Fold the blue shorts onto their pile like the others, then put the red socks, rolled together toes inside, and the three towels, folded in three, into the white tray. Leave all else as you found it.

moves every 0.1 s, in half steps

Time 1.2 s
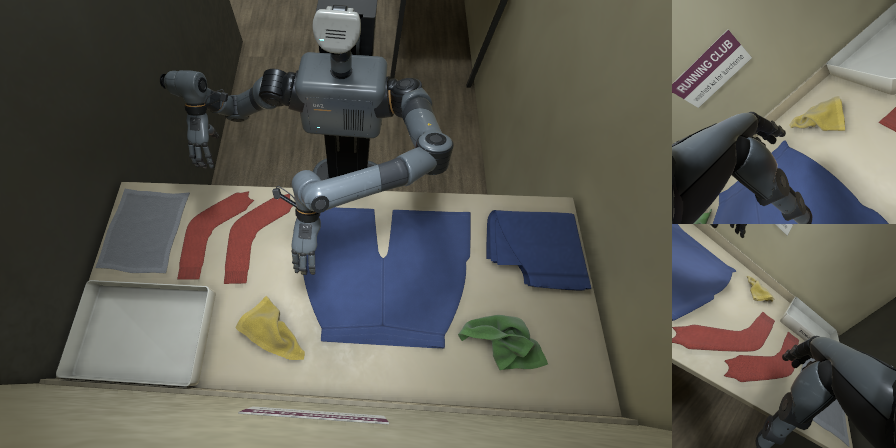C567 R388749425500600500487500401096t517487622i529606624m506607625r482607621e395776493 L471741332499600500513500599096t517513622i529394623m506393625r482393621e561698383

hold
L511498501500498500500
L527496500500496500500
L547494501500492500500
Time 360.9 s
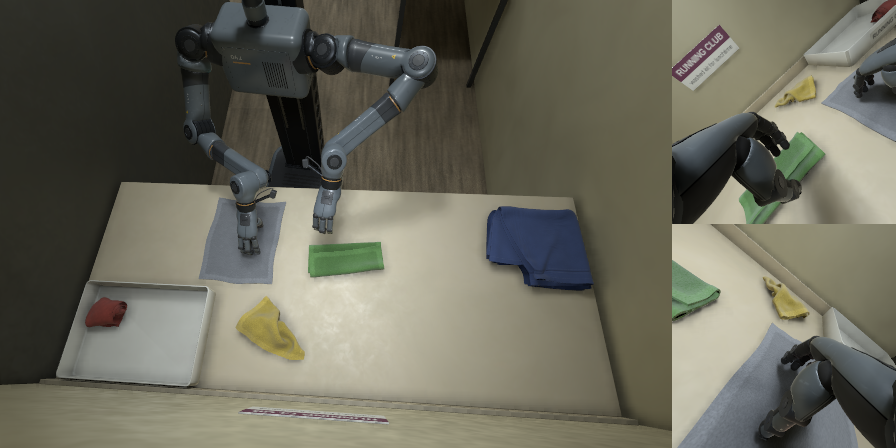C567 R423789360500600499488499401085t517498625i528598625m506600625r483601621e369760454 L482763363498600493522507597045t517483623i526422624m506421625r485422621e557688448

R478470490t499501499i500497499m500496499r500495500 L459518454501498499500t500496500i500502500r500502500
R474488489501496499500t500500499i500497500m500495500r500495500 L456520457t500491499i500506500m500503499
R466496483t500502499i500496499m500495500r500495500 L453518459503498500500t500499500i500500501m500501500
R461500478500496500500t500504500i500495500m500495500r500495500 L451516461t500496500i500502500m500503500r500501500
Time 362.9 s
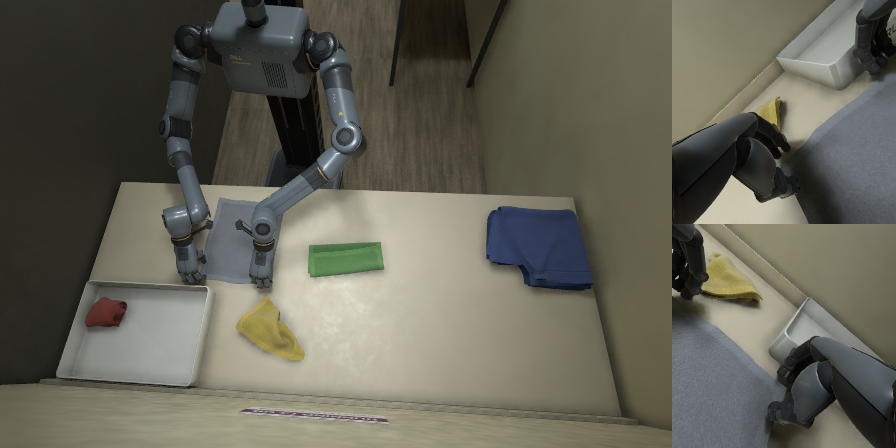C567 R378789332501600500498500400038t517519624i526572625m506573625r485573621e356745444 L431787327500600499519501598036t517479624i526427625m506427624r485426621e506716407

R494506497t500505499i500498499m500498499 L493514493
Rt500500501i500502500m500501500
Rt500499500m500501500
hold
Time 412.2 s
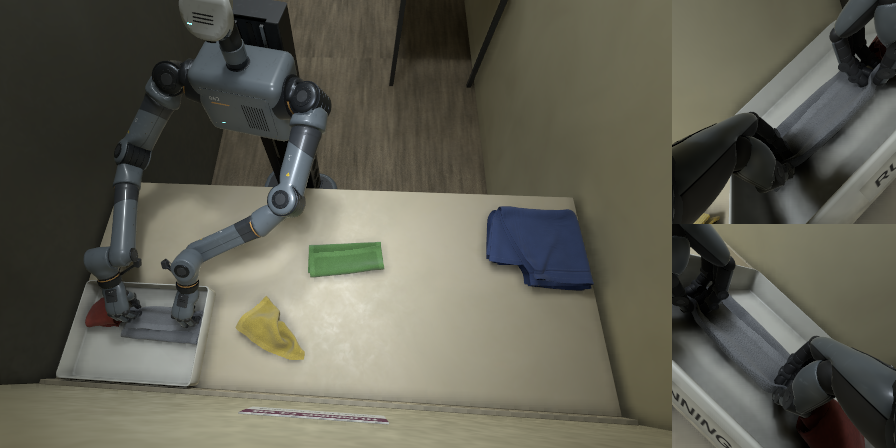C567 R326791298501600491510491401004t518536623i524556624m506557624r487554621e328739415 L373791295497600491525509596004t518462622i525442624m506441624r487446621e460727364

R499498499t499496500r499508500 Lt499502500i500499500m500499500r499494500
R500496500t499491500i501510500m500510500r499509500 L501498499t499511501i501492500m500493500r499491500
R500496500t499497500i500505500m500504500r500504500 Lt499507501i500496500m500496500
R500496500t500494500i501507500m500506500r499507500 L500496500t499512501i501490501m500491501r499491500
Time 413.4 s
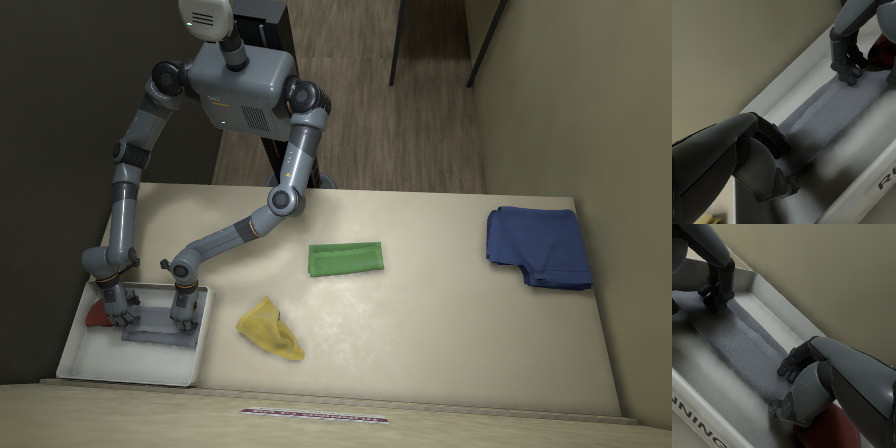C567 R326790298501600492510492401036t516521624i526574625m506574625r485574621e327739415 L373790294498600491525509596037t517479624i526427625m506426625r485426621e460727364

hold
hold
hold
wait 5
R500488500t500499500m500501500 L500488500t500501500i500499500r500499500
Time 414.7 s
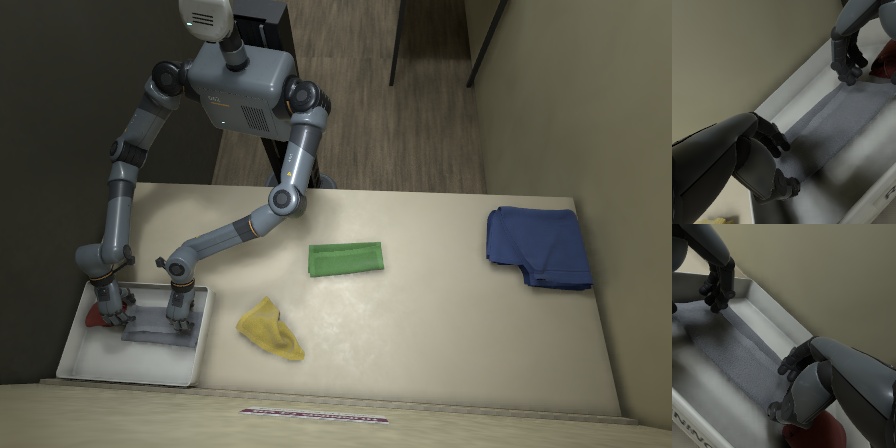C567 R326782298501600491510491401042t516518624i526576625m506576625r485576621e325737415 L373782294497600491525509596041t516482624i526424625m506424625r485424621e462723362

R501446504497500500500m500502500 L501448504497498500500
R503450516493500501500t500498500 L506452516494498500500t500502500i500498500m500498500r500498500
R508458530490500501500i500502500m500502500r500502500 L508458530490500501500t500502500m500498500r500498500
R512466540490500501500m500501500 L512466540490500501500e539490492
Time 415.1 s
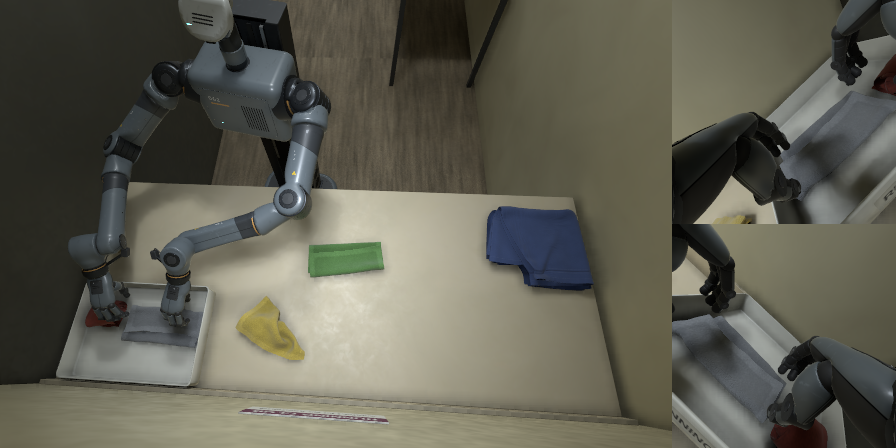C567 R327771301500599487509487401046t516516624i526578625m506578625r485578621e320735420 L374771297497599487524514596045t516484624i526422625m506422625r485422621e467720360

R513472545492500500500t501499500m500501500 L513472545492500500500t501502500i500499500m500499500e534490493
R511482539494498500500 L509480537493500501500
R507490529496498501500t500499500 L507490529t500501500
R504496513
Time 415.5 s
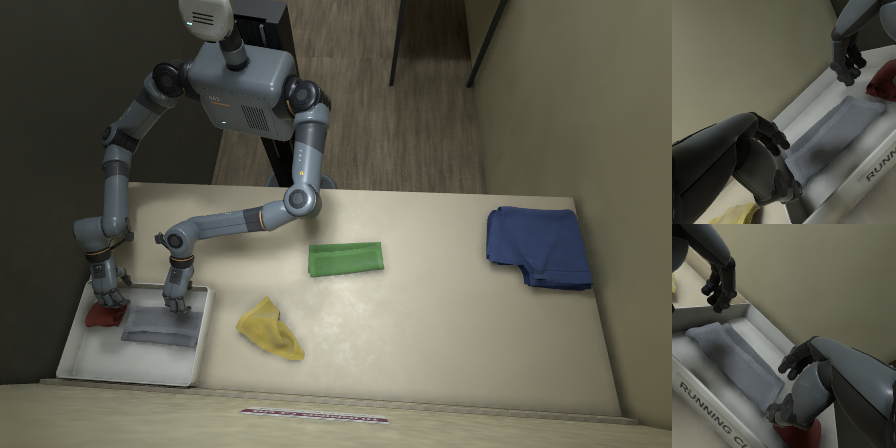C567 R329767309499598481510481402047t517515624i526579625m506579625r485579621e316737430 L376767305496598481524519595048t517485624i526422625m506421625r485421621e473719359

R503500503 L503500503500500500500
hold
hold
B500500501
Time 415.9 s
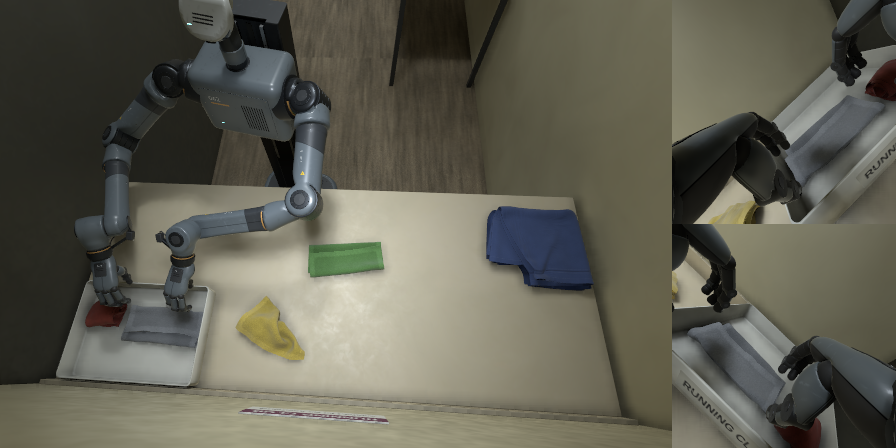C567 R329767309499598481510481402048t517515624i526579625m506579625r485579621e316737430 L376767305496598481524519595048t517486624i526422625m506421625r485421621e474719359

L499500501 B497500508
B493500521
R503498500 L503498500 B488500538
B484499553
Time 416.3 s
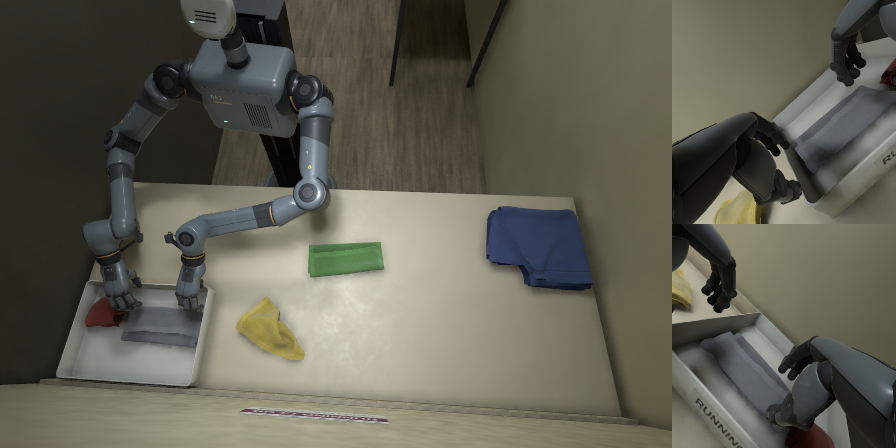C567 R342767305501598481517481403048t517515624i526579625m506579625r485579621e318737427 L388767305498598481517519597048t517486624i526422625m506421625r485421621e480719364

R508496500 L508498500 B481499564
B479498570
B477498572
B477498571
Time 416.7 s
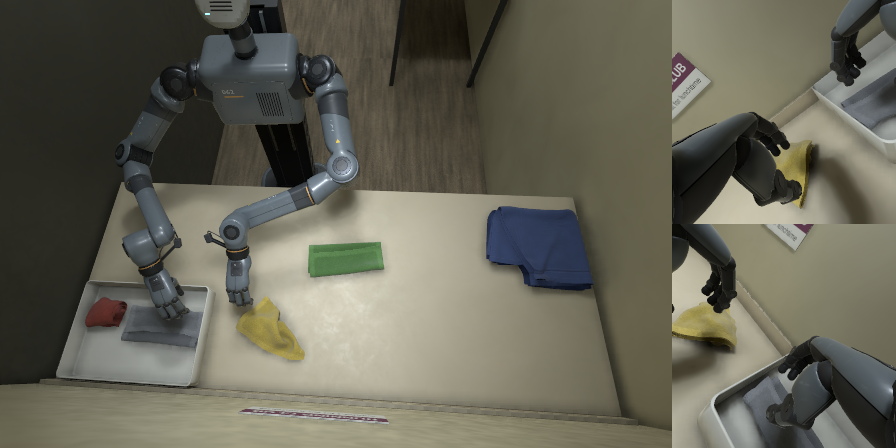C567 R379767299505598482537482409048t517515624i526579625m506579625r485579621e330737413 L425767309502598481496519598048t517486624i526422625m506421625r485421621e501719385

B478498567
B481499561
B484499550
B488499537
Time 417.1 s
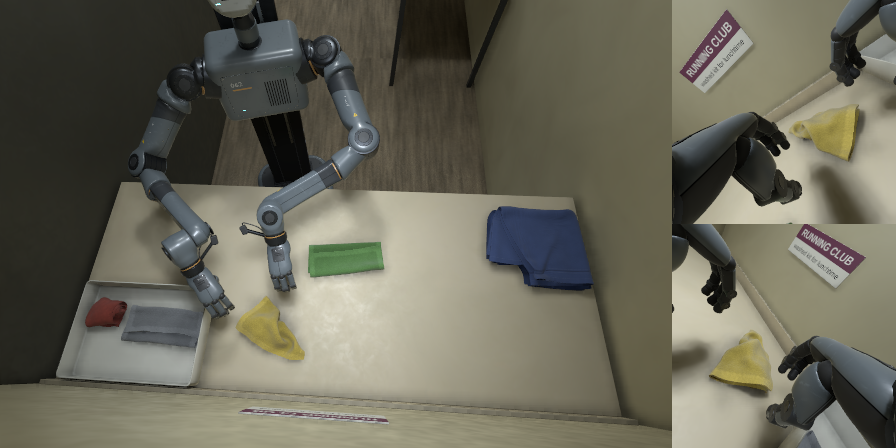C567 R411766301507598483553482417048t517515624i526579625m506579625r485579621e343737404 L454767319505598481479519596048t517486624i526422625m506421625r485421621e516719408

R496502498 L496500498 B492499523
R494500500 L496500498
R493502498 L494500497
R496502498 L496502498
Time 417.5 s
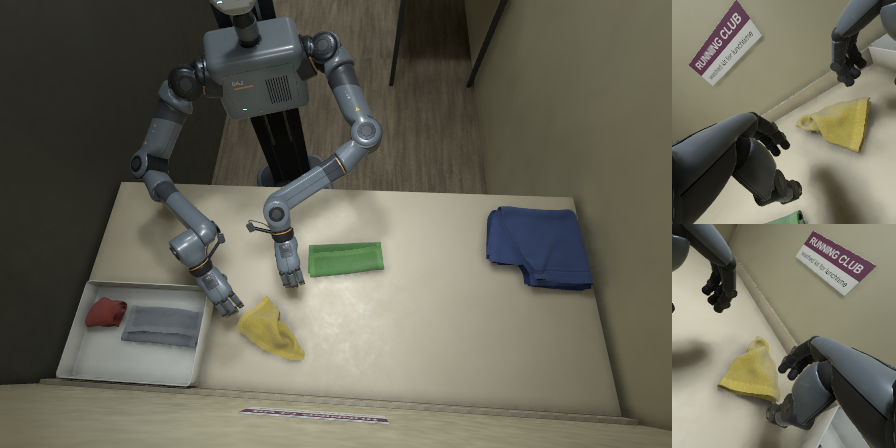C567 R414767302508598483555482418048t517515624i526579625m506579625r485579621e346737402 L457767320505598482477519595048t517486624i526422625m506421625r485421621e518719413

hold
hold
hold
hold
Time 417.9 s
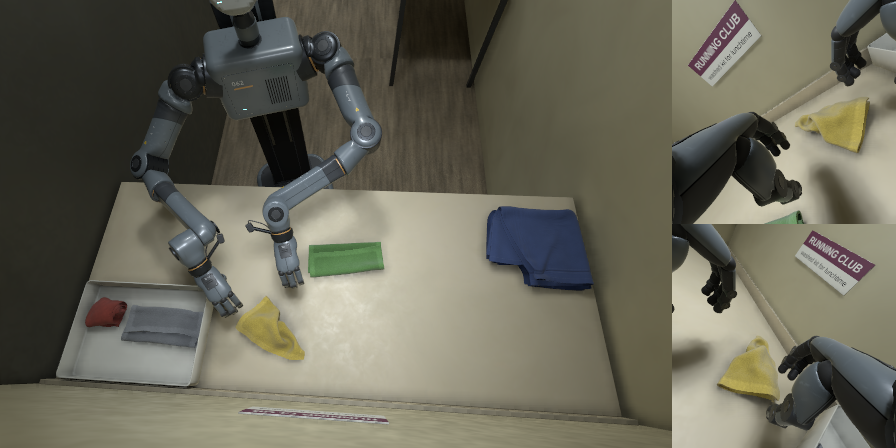C567 R414766302508598483555481418048t517515624i526579625m506579625r485579621e345737403 L457767320505598482477519595048t517486624i526422625m506421625r485421621e518719413

hold
R511500506500502500500 L511500503500502500500 B500500500
R525500515500504500500t500499500i500501500m500501500r500501500 L526500511500504500500
R538500525500506500500 L543500518500506500500
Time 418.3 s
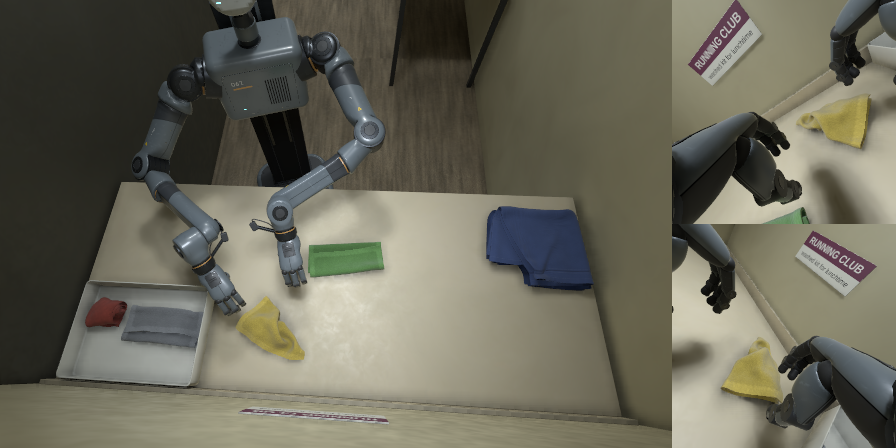C567 R417767304508598483553481417049t517514624i526579625m506579625r484579621e346738403 L461767322505598482479519596048t517486624i526422625m506421625r485421621e521719414

R549502531499508499500i500501500m500501500r500501500 L551502521499508501500i500499500r500499500
R554504533499510499500t500499500r500501500 L555504523499508501500
R551504532501510499500t500498500i500501500m500501500r500501500 L555504523500508500500e552490534
R549504534501508499500r500501500 L554506521500508500500
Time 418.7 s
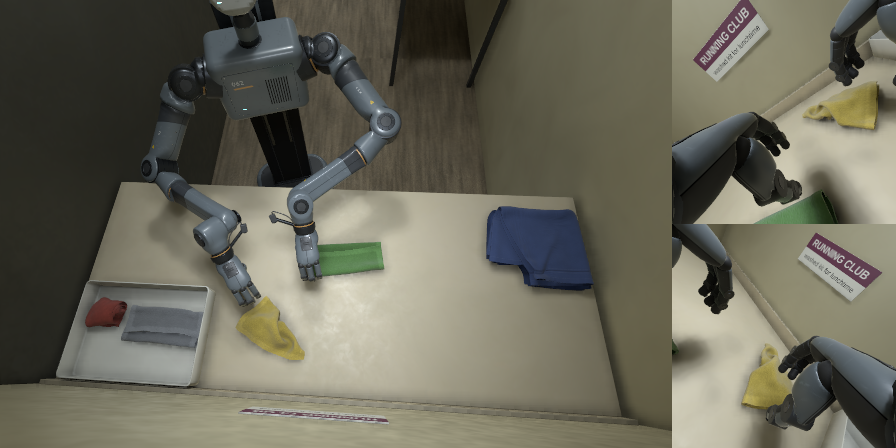C567 R429767311508598482547481414051t516513624i527580625m506580625r484580621e351743403 L473768326504598480485520597048t517486624i526421625m506421625r484420621e533719421

R549506534499508499500i500501500m500501500r500501500 L553506523500508500500
R549508534499510499500i500501500m500501500 L554506524500508500500
R551508535501510499500t500499500i500502500m500501500r500501500 L553506523500508500500t500501500m500499500
R551508535500510500500m500501500r500501500 L551508524501508501500
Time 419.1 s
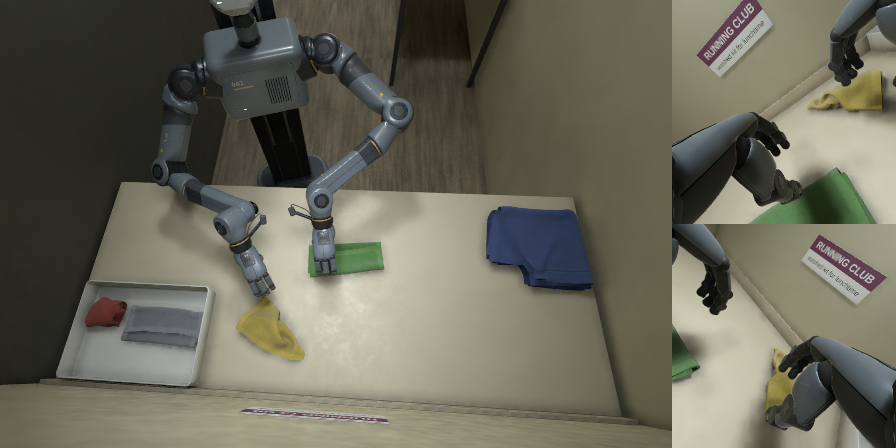C567 R438769317508598482541480411053t516512624i527581625m506581625r484581621e357748404 L483769330503598480490520597049t517486624i526421625m506421625r484420621e543717430

R548508535499508499500t500499500m500501500r500502500 L551508524500508500500e536484540
R548510535500508497500m500501500r500501500 L551510524500508500500
R546510536501510499500t500499500i500501500m500501500r500501500 L550508522499508501500i500499500r500499500
R546508536500510500500m500501500 L550510522499508501500
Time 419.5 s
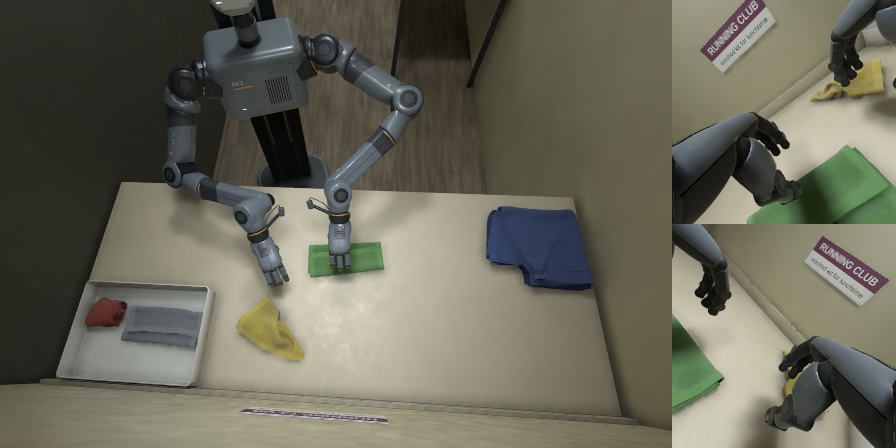C567 R449771325507598481534480408055t516511624i527582625m506582625r484583621e364752405 L494771335501598479496521598050t517486624i527421625m506420625r484420621e550715439

R549508537500508500500t500499500m500501500r500501500 L551510524500508500500
R549510537500508500500 L551508524500508500500
R546510536500508500500t501499500i500501500m500501500r500501500e531508502 L547508522500506500500m500499500
R545510538499506499500 L547510522500506500500
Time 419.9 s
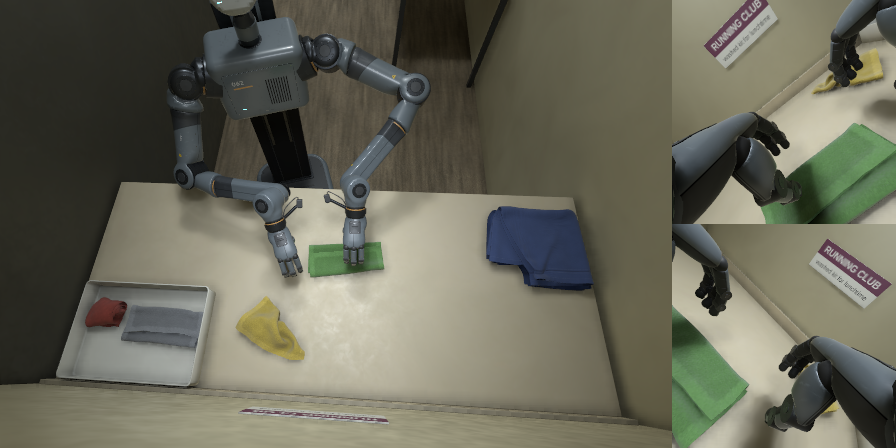C567 R461773333506598480527479406056t517511624i527583625m506583625r484584621e372755406 L506773341500598479502521598050t517486624i527420625m506420625r484420621e556712448

R545510538499506499500t500499500m500501500r500501500 L547510522500506500500
R546512539500506500500t500499500 L548510524499506501500
R548514538500506500500t500499500i500501500m500501500r500501500 L548512524499508501500t500501500
R545516538500508500500t500499500 L546516524500508500500
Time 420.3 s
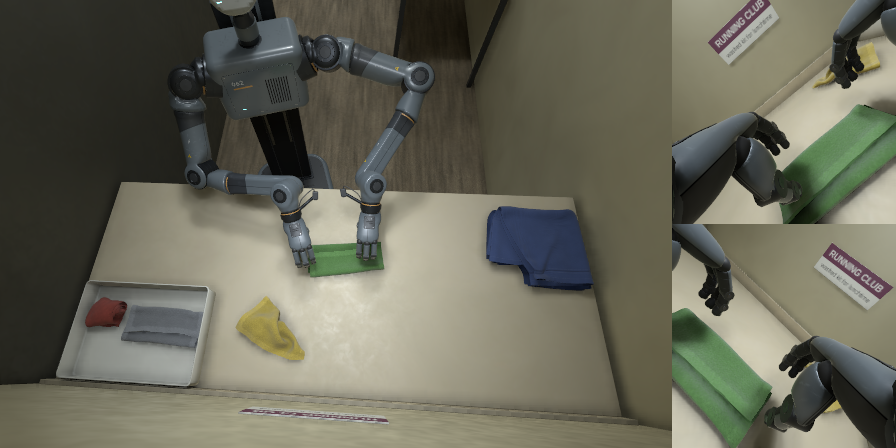C567 R471776342505598479523478405058t517510624i527584625m506584625r484584621e380757407 L517776345498598478508522597051t516487624i527420625m506419625r484420621e559709456

R539522537499508501500t500499500m500501500r500501500 L541520525500508500500
R528532534499508501500 L530532524500508500500
R518544529500508500500 L520544522500508500500
R508554517e501510513 L511552515e498522507
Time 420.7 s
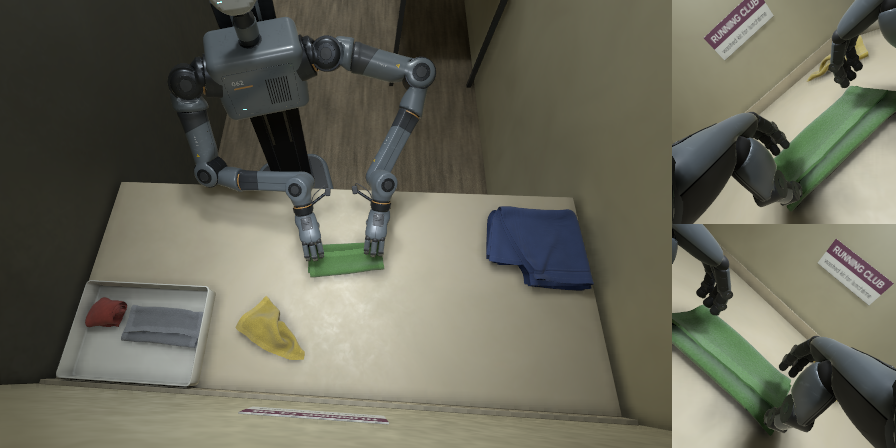C567 R477784349504597478517478404059t517509624i527584625m506585624r484585621e386760411 L523783350497598478513522597051t516487624i527420625m506419625r484420621e561710462

R501556507t500501500r500499500 L503554506t500499500m500501500e494532497
R499546501m500499500 L497548500e493534495
R499534499 L499534499
R500518500 L500518500
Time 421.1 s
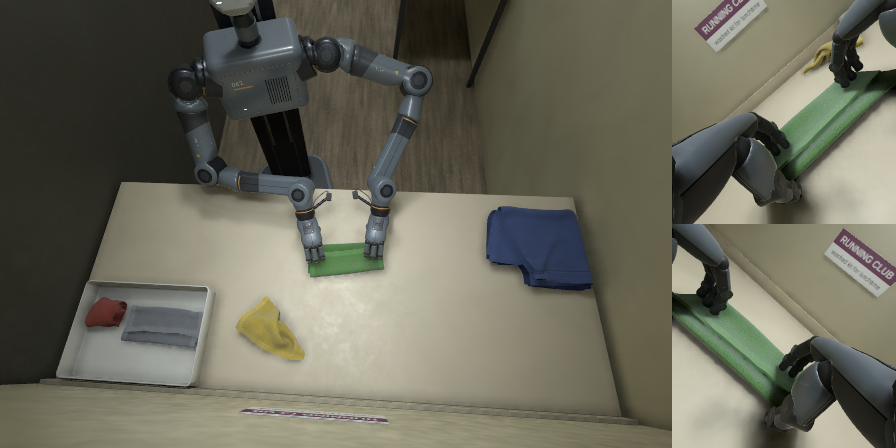C567 R477793349504597478517477404058t517510624i527584625m506584625r484584621e385761413 L523792350497598478514522597050t516487624i527420625m506420625r484420621e559716461

R499506501
Rt500499500
Lt501501500
Rt500502500i500498500m500497500r500497500 Lt501498500i500503500m500503500r500503500
R501504499t500501500i500499500m500499500r500496500 L500506500497500500500i500502500m500501500r501506500
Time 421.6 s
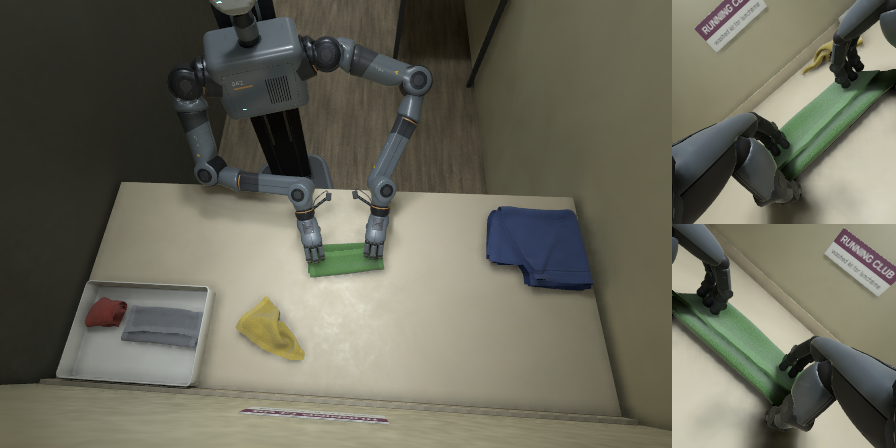C567 R477793349504597478517478404056t517511624i527583625m506583625r484583621e385761413 L523792351497597478514522597048t516486624i526421625m506422625r485421621e559716461

R500506497497500500500t500506500i500497500m500498500r500495500 Lt501492499i500504499m500502499r501506500
R500506497496502498500t501512499i500494499m500497499r500496500 L501508499496500501500t501487498i500506499m500503499r500505500
R499508496496502498500r500497500 L502510496i500506499m500504499
Rt501514498i499492499m500495499r500496500 L500506497497500500500t501488498i499507499m500505499r500503500
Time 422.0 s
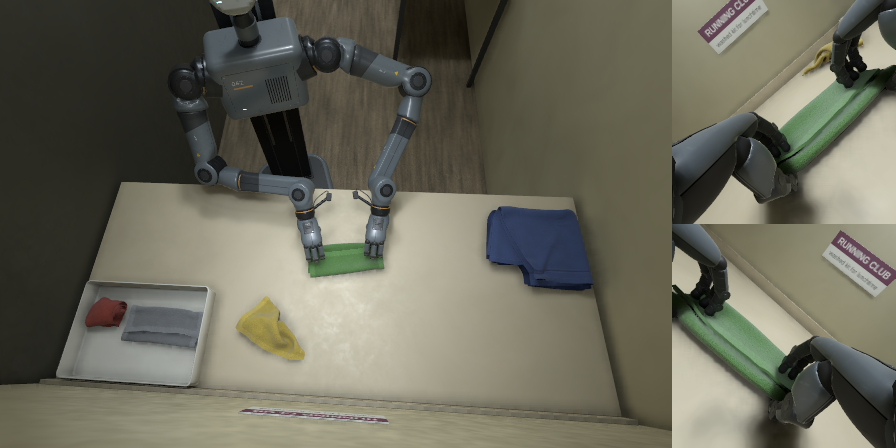C567 R477793349505597476516475404041t517522623i526578624m506580624r485578621e385762413 L523793350497597476514525596031t517474622i526427624m506425624r485427621e559719463

R500506497497500500500t501512498i499492500m500494500r500495500 L499504499496500501500t501491499i499507500m500505500r500503500
R500504497496500501500t500510498i499492499m500493500r500495500 L500504500496500501500t500492499i500506500m500505500r500504500
R500500500494500500500t500507499i499493499m500494500r501494500 Lt500494499i500506499m500505500r500504500
R500500500t500506499i500494499m500494500r501494500 L501502501497500500500t500494499i500506499m500506500r500505500
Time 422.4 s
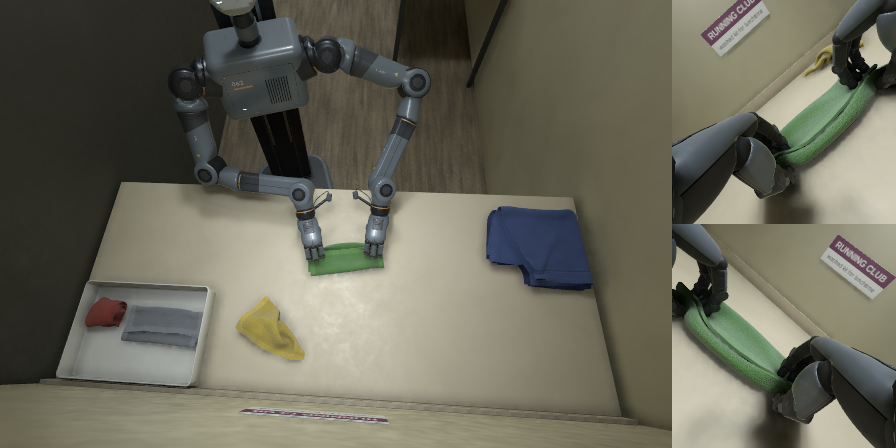C567 R477794348505596473516473405021t518533621i526569623m506572624r485571621e385762413 L523793350496596473514527595016t518464621i525433623m506430624r486432621e559721464

R499502499497500500500i500495500m500495500 Li500506499r500504500
R499502499497500500500t500505499i500495500m500495500r500496500 L500502500497500500500t500496499i500505499m500505499r500504500
R500502500497500500500t500505499i500495499m500496499r500496500 L500502500496498501500t500496499i500505499m500505499r500504500
R500502500497500500500t500505499i500495499m500496499r500496500 Lt500496499i500505499
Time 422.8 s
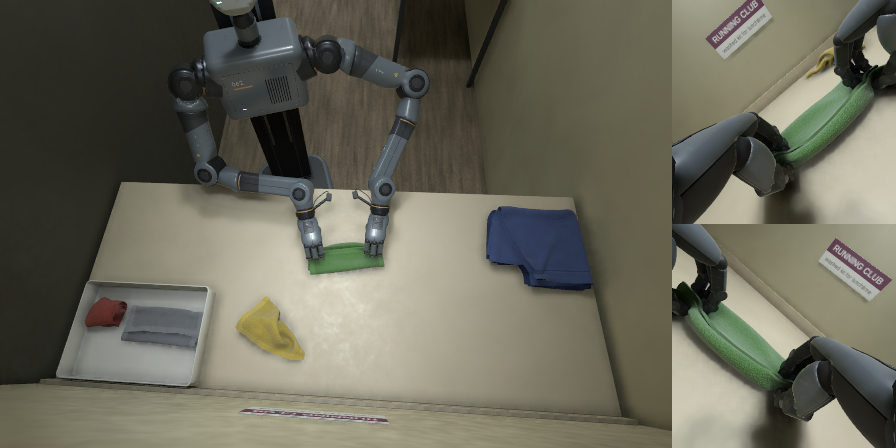C567 R477794348505596471517470406012t518538620i525565623m506567623r486566621e384762414 L523794350496595470513530595009t518462620i525437623m506435624r486437621e558723465

R500502500497500500500i500495499m500496499r500497500 L503504500497500500500r500502500
R499502499497500500500t500504500r500498500 Lt500496499i500505499m500504499r500502500
R499502499496500498500i500495499m500497500r500498500 L500502500497500500500t500495499
Rt501504499m500497500r500498500 L500502500496500501500r500502500
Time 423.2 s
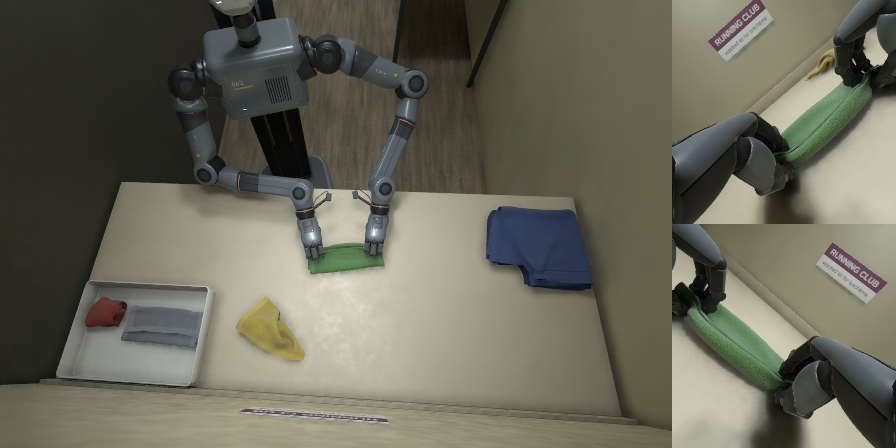C567 R477794348506595468516468407008t517539621i525563623m506565623r486563621e384762414 L523793350496595468513532594007t518461620i525438623m506436623r486439621e558725467

R499504501497500500500t501505499i500494499m500496500r500497500 Li500505499m500503500
L501502501497500500500t501495499m500504500r500502500
R500502500497502500500i499494499m500496499r500498500 L503502500497500500500i500506499
Rt501506498i499493499m500496499r500498500 Lt501494498m500504499r500502500
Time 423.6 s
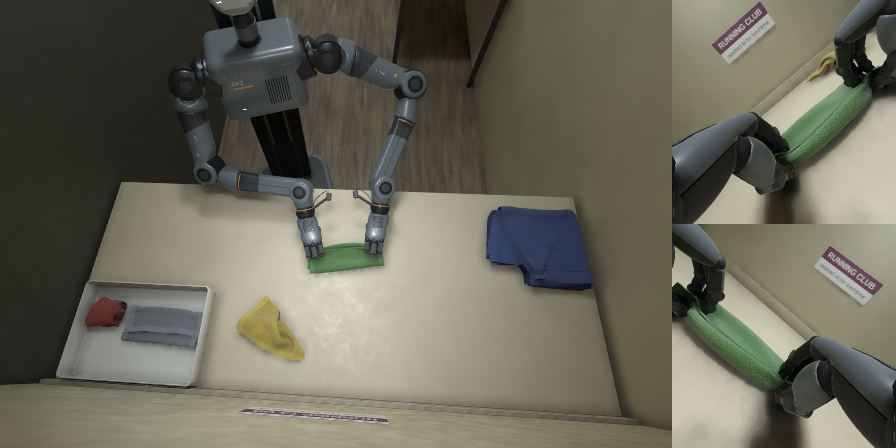C567 R477794348506594466516465408007t517540621i525563624m506563624r486561621e384762414 L523793350495594466513535593006t518461621i525439624m506437624r486440621e557727468

R500504500500500500500m500496499r500498500 Lt500493498i499507498r500502500
Rt501507498m500496499r500498500 Lm500505499r500502500
Ri499493498m500496499r500498500
Rt501508498m500495499r500498500 Lr500502500
Ri499492498 Lt501492497i499507498
Rt501508497r500498500
Rt501509497m500495498 Lm500505498
Ri499492497
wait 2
Li499508498
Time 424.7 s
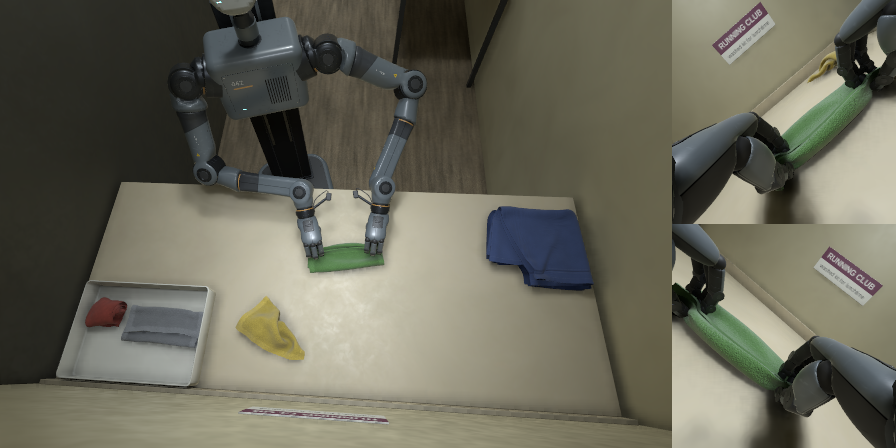C567 R477794348506594466516465408006t517540622i525562624m506562624r487557621e383762414 L523793350495594466513535593005t518460621i525439624m506438624r487443621e557728468

R499498499 L501498499500498500500
R499484496500498500500 L502486496r500501500
R499468493 L502468493500496500500
R496450490499496499500 L499450490497496500500r500501500
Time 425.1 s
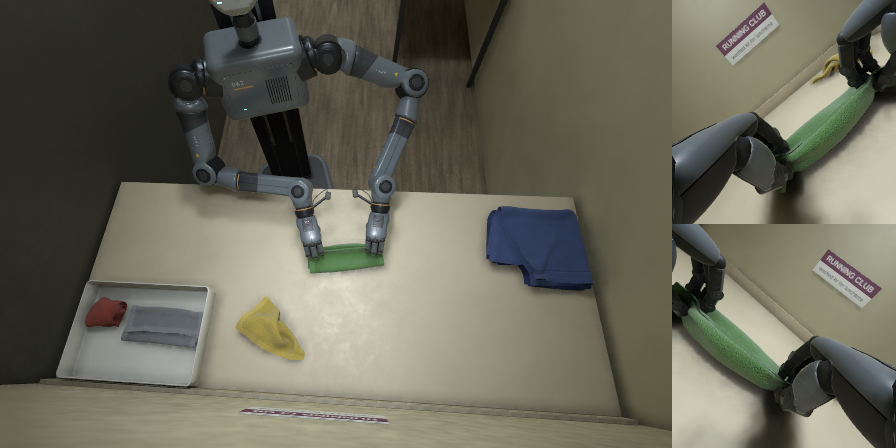C567 R477789347506594466517465408005t517540622i525561624m506561624r487557621e383762413 L523789349496594465511535593005t518461621i525440624m506439624r487443621e558726468

R495438486499494499500e490484480 L496442487497496500500
R492438483497494500500e490482477 L495440486
R488442481497496500500e490484480 L491442487500496500500
R487444479497494500500 L488444487
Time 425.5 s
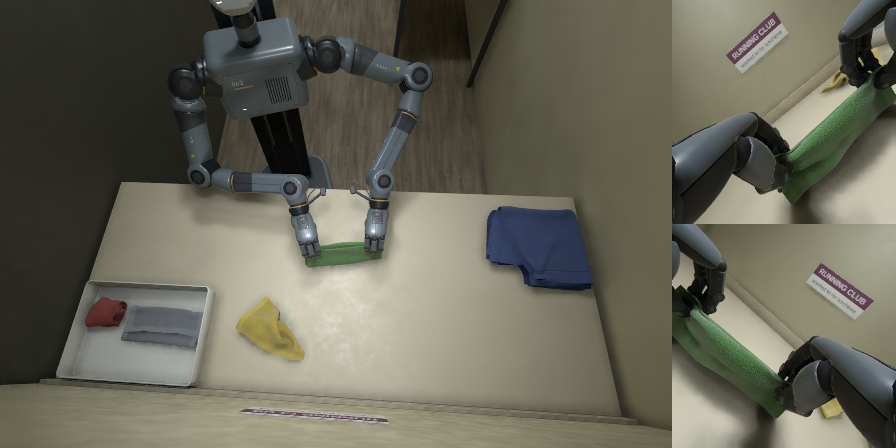C567 R475776343508593465521464409005t517540622i525561624m506561624r487557621e381759409 L522776346496593464508536593005t518461621i525440624m506440624r487444621e560718466

R481444476499494499500 L484446485497496500500
R477446475499494499500 L480448483
R473452470499492501500 L474452480500496500500
R469458469499492501500 L470458479500492500500e496484469
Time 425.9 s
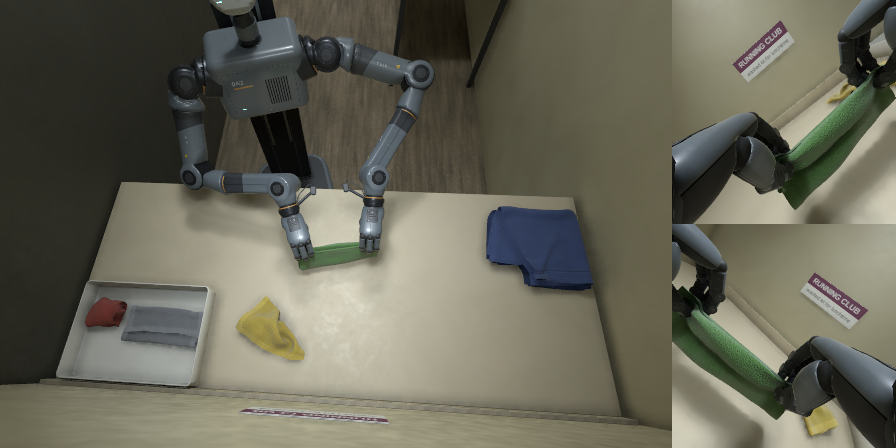C567 R470765337510593465526463411005t518540622i525561624m506561624r487557621e377755406 L517765342497593463506537593005t518461621i525440624m506440624r487444621e560713463

R464464466500492500500 L461464478500490500500
R458468465500492500500 L459466478499492499500
R455470465499492499500 L454470479499492499500
R452474465499492499500e455480492 L452474479500492500500
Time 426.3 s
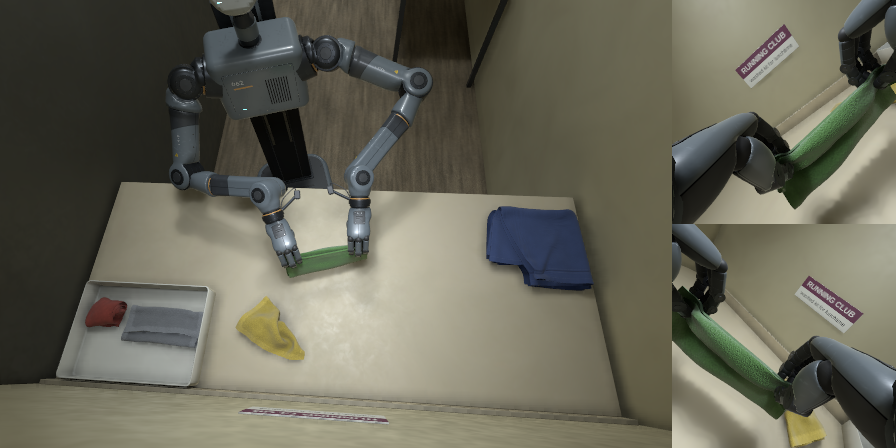C567 R461758330513593465531463413005t518540622i525561624m506561624r487557621e370752404 L507758338500593463499537593005t517461621i525440624m506439624r487444621e558713455

R451478466500492500500 L450478480500492500500
R451482466500492500500 L449480479500492500500
R451484466500492500500 L449484479500492500500
R451486463500492500500 L449488479500492500500
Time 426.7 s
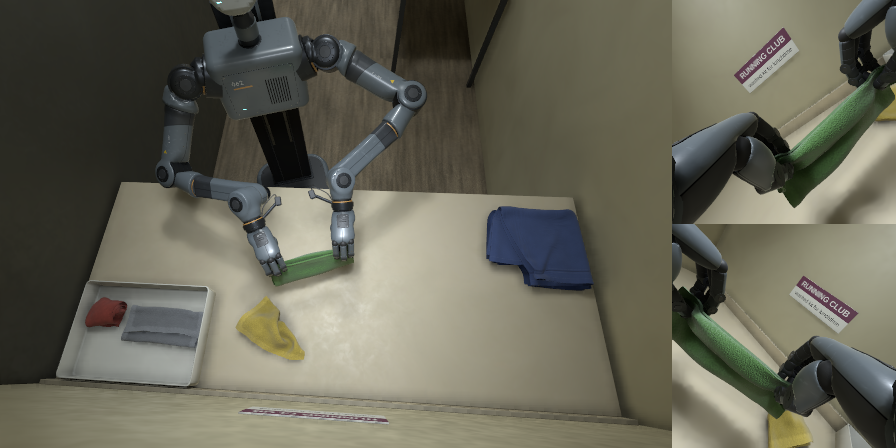C567 R450754322515593466537463415005t518540622i525561624m506561624r487557621e360748403 L496754333502593463494537593004t517461621i525440624m506439624r487444621e553717445

R451490463500492500500 L447488477499492499500
R449492465500490500500 L447490477499490499500e466506447
R448492463500490500500 L446492479500490500500e463508450
R448492463500492500500 L445492477500492500500e459512451
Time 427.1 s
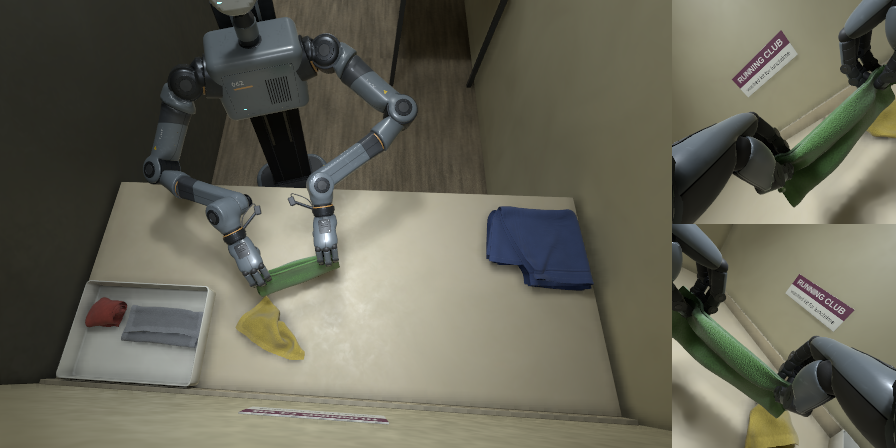C567 R439752315517593468543463417005t518540622i525561624m506561624r487557621e352744403 L484752328505593463487537592004t517461621i525440624m506439624r487444621e545719434

R448492463499492499500 L443494479500492500500e456508451
R449494465499490499500 L444494480500490500500
R449494465499490501500 L445494477500490500500
R449496465499492501500 L445496477499492499500
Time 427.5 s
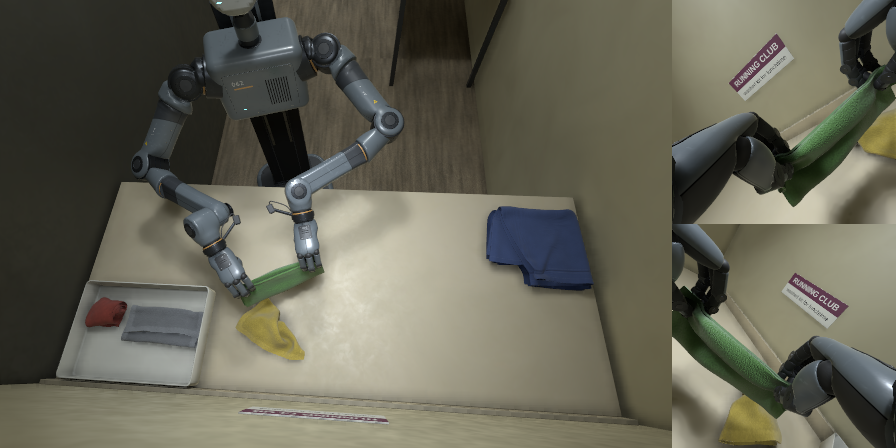C567 R428751307519593468549463421005t518540622i525561624m506561624r487557621e345738403 L472751324507593464481537591004t517461621i525440624m506439624r487444621e535721424

R453496469500494500500e475470499 L449498482499494499500
R464498475500494500500 L461498487500494500500
R478498485 L476498492
hold
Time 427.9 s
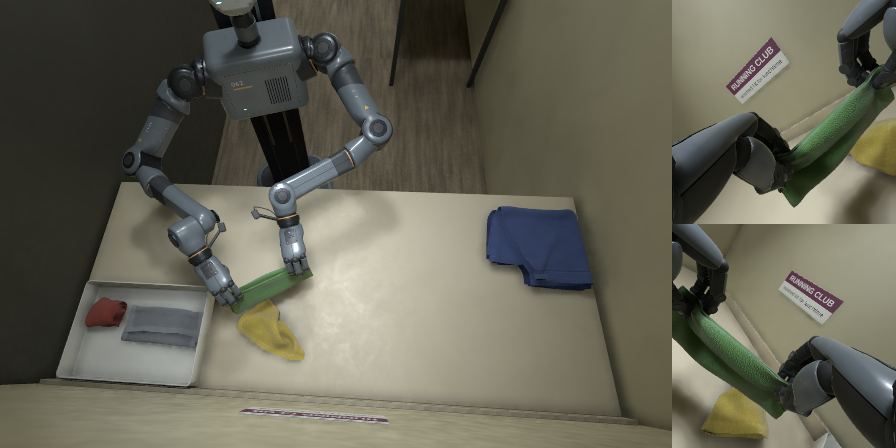C567 R421751302520593469551463422005t518540622i525561624m506561624r487557621e341733403 L464751321509593464478537590004t517461621i525440624m506439624r487444621e526722418

hold
hold
hold
hold
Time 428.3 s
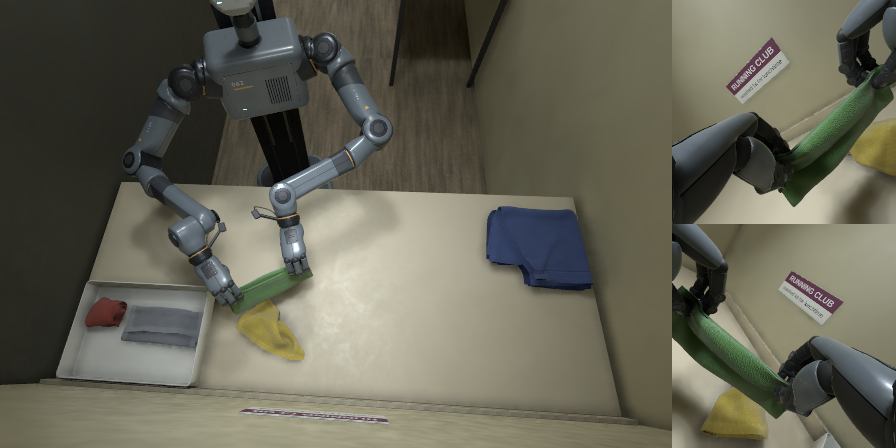C567 R421751302520593469551463422005t518540622i525561624m506561624r487557621e341733403 L464751321509593464478537590004t517461621i525440624m506439624r487444621e526722418

B501500496
B505500486
B510500470
R494502497 L497502497 B514499455
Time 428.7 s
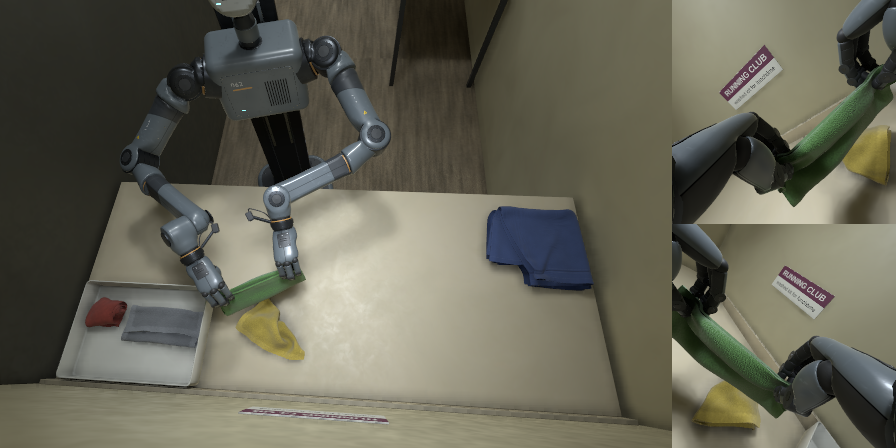C567 R415750301519593468548463421005t518540622i525561624m506561624r487557621e339733405 L459751318507593463482537591004t517461621i525440624m506439624r487444621e524722413

L493502495 B518499443
R492502500 B521499435
L497500500 B523498431
B523498428
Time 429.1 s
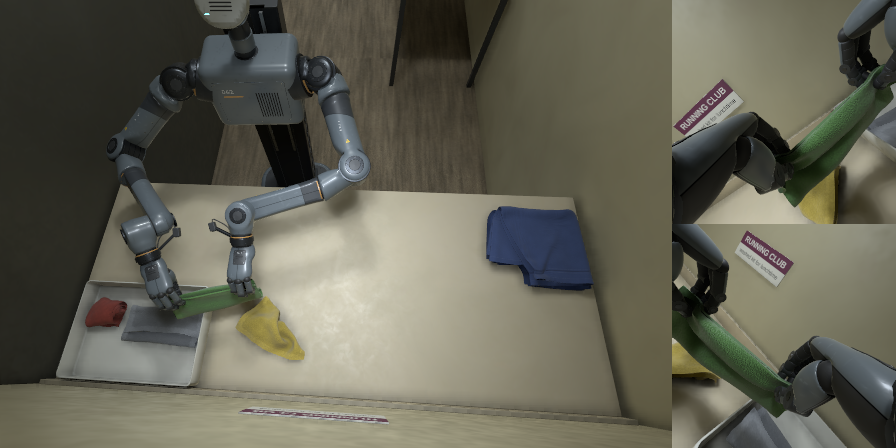C567 R375751299512593465530463412005t518540622i525561624m506561624r487557621e326733416 L421751306499593463502537593004t517461621i525440624m506440624r487444621e509722387

B523498431
B521499437
B518499445
Rr500499500 B515499455
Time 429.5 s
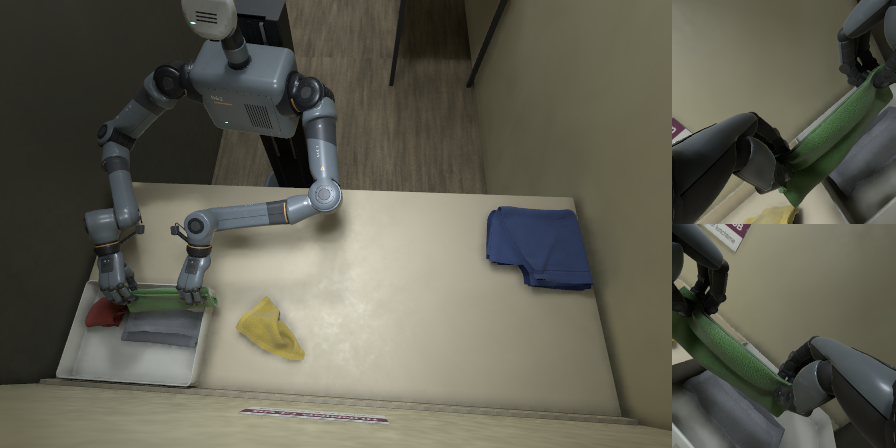C567 R342751304505593463513463408005t517540622i525561624m506561624r487557621e315733429 L389751302492593464519537591004t518461621i525440624m506440624r487444621e489722365

R504496502 B511499468
L504498502 B506500484
R507498499500500500500 L508498500
R506498500
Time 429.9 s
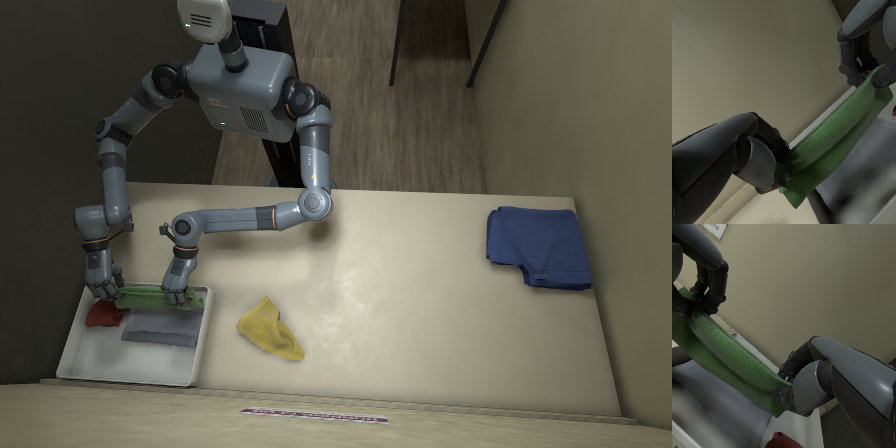C567 R335751306504593463509463407005t517540622i525561624m506561624r487556621e312733433 L382751302491593464523537590004t518461621i525440624m506440624r487444621e482722359

L504498502
hold
hold
hold
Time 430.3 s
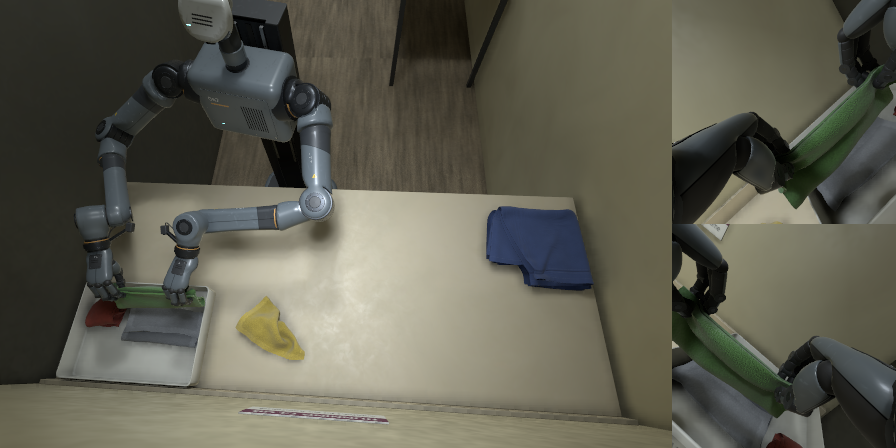C567 R335751306504593463509463407005t517540622i525561624m506561624r487556621e312733432 L382751302491593464523537590004t518461621i525440624m506440624r487444621e483722359

hold
hold
R497500494 L496500493
R492500485 L491500484
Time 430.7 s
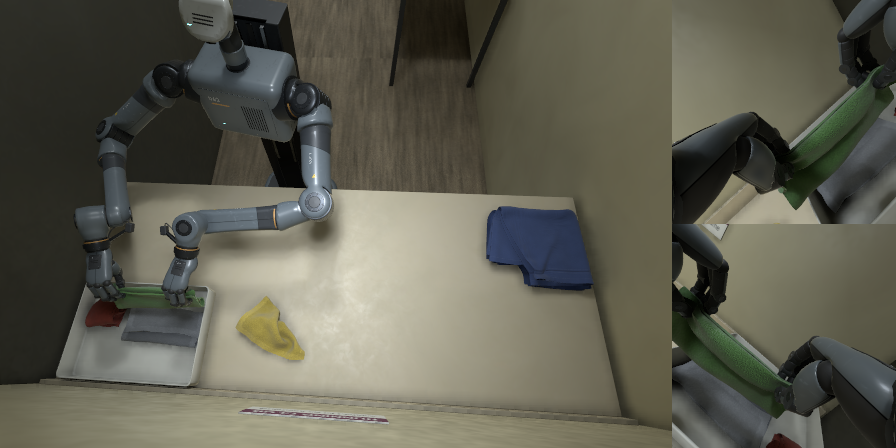C567 R335751305504593463509463408005t517540622i525561624m506561624r487556621e312733432 L382751301491593464523537590004t518461621i525440624m506440624r487444621e482722359

R486500475 L487500474499500501500
R483500469497500500500 L485500468
R483502467 L483502467497502500500
R483502467497502500500 L483502467497502500500
